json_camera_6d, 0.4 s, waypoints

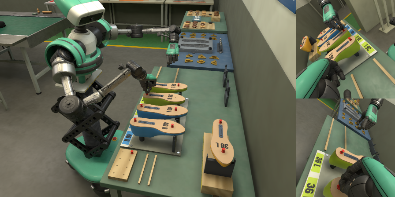R -7 -44 1221, 7 81 58, 55 -52 66, 0, tips 14 42 124, 23 48 123, 6 51 125, -10 40 62, -21 40 56. L 141 -226 1451, 3 83 56, 24 -55 80, 13, tips 17 -27 107, 17 -66 108, 6 -43 74, -10 -40 66, -22 -39 59. Base. Camera 802, -3 -83 -56
{"right": {"position": [-0.007, -0.044, 1.221], "rotation": [-0.835, -0.270, 0.480, 0.546, -0.516, 0.660], "gripper": 0.000, "thumb": [0.014, 0.042, 0.124], "index": [0.023, 0.048, 0.123], "middle": [0.006, 0.051, 0.125], "ring": [-0.010, 0.040, 0.062], "little": [-0.021, 0.040, 0.056]}, "left": {"position": [0.141, -0.226, 1.451], "rotation": [-0.971, -0.113, 0.209, 0.236, -0.553, 0.799], "gripper": 0.013, "thumb": [0.017, -0.027, 0.107], "index": [0.017, -0.066, 0.108], "middle": [0.006, -0.043, 0.074], "ring": [-0.010, -0.040, 0.066], "little": [-0.022, -0.039, 0.059]}, "base": [0.000, 0.000, 0.000]}

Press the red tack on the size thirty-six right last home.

{"right": {"position": [-0.002, -0.041, 1.220], "rotation": [-0.835, -0.277, 0.475, 0.547, -0.510, 0.664], "gripper": 0.000, "thumb": [0.016, 0.054, 0.120], "index": [0.023, 0.048, 0.124], "middle": [0.006, 0.049, 0.123], "ring": [-0.010, 0.041, 0.057], "little": [-0.021, 0.041, 0.053]}, "left": {"position": [0.145, -0.223, 1.450], "rotation": [-0.971, -0.117, 0.207, 0.236, -0.554, 0.798], "gripper": 0.013, "thumb": [0.017, -0.027, 0.107], "index": [0.017, -0.066, 0.108], "middle": [0.006, -0.043, 0.074], "ring": [-0.010, -0.040, 0.066], "little": [-0.021, -0.039, 0.059]}, "base": [0.000, 0.000, 0.000]}
